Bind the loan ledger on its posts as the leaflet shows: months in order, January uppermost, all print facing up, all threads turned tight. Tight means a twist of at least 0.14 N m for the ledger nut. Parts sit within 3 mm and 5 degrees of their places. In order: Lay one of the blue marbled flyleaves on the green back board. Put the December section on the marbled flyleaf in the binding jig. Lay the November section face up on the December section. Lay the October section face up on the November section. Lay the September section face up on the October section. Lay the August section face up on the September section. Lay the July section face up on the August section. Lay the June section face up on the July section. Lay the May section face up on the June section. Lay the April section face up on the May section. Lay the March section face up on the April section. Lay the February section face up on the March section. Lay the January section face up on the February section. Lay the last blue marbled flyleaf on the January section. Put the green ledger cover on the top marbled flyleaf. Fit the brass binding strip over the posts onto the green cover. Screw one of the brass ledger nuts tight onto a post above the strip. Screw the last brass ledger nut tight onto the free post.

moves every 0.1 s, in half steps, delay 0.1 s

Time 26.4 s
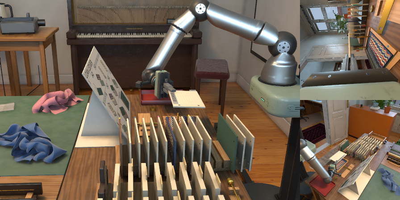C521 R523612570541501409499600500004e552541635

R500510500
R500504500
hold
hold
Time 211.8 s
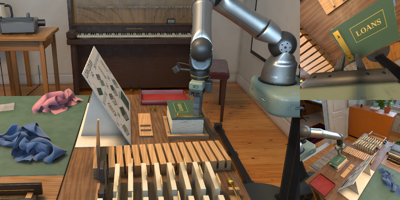C521 R543619537500600500526500596032e560520617

R500500500500466500500
hold
hold
R500502500500500500468
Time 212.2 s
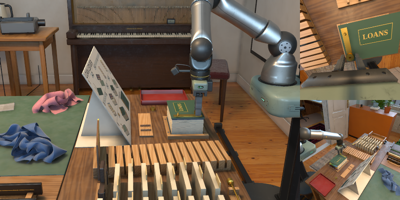C521 R543619537500600500505500600032e559523618

R500500500
hold
hold
R500500500500504500500
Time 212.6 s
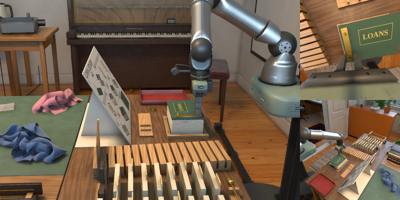C521 R543619537500600500504500600023e559523618

R500500500500524500500
R500500500500548500500
R500500500500574500500e512480488
R500500500500596500500
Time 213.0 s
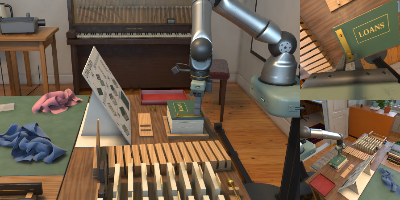C521 R543619537500600500539500592023e560520616

R500500502500606500500
R500500502500608500500e523470478
R500500502500606500500
R500500502500606500500
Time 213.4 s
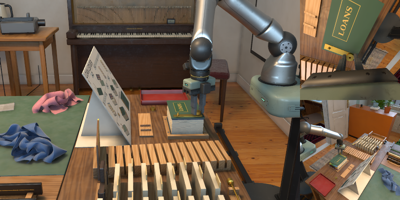C521 R543619537500600499594500534023e566513611

R500500502502608500500
R500500502502608500500e524476472
R500500502500608500500
R500500502500608500500
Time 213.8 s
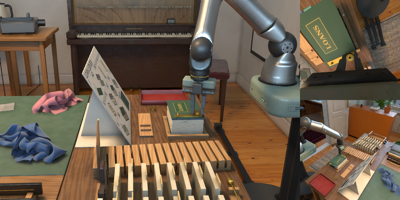C521 R543619537500600499588500453023e572507605

R502500502502608500500
R502500502500608498500
R502500502500606500500e522484474
R502500502502606500500
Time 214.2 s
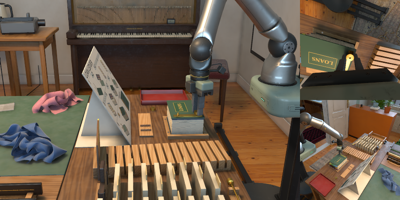C521 R543619537499600500524500403023e578503598

R502500502500608498500
R500500500500608500500
R500500500500608500500
R500498500500606500500e523492476
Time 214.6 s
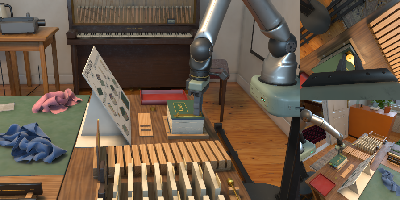C521 R543619537500600500444500417022e583500592

R500498502500606500500
R500498502500608500500
R500498502502608500500
R500498502502602500500
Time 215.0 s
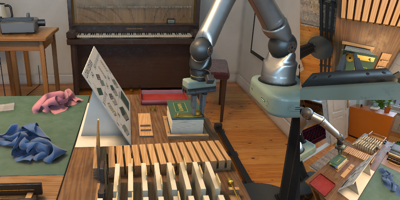C521 R543619537500600500401500486022e589498585

R500498502500582500500
R500498502500558500500e509498491
R500498502502532500500
hold
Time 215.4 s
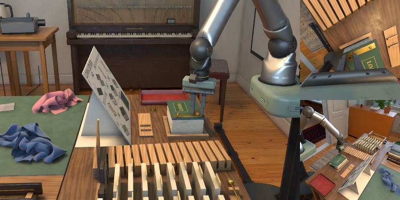C521 R543619537500600500405500531022e591498583

hold
R500498502500498500510
hold
hold
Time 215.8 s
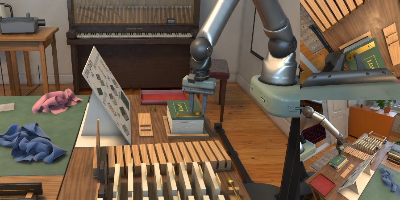C521 R543619537500600500405500533032e591498583

hold
R500502500502496500500
R500500500500482500500
R500500500500460500500
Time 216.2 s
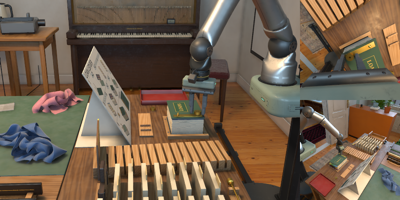C521 R543619537500600500404500529032e591498582

R500500500500430500500
R502500500500404500500
R500500500500394500500
R500500500500394500500e472508531
